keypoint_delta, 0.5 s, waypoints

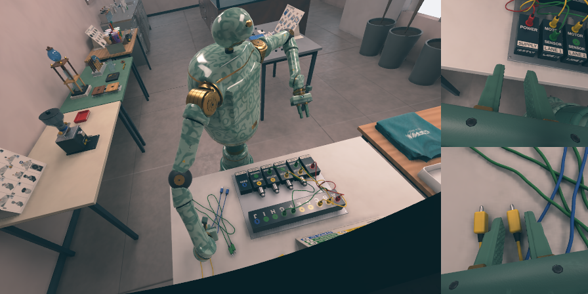R -201 973 362, -16 74 65, 97 1 22, 26. L 392 776 906, 12 64 -76, -99 0 -16, 26. Base. Camera 985, -9 73 68, 99 13 0

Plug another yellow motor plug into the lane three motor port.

R506471505521505498470505488 L500500500
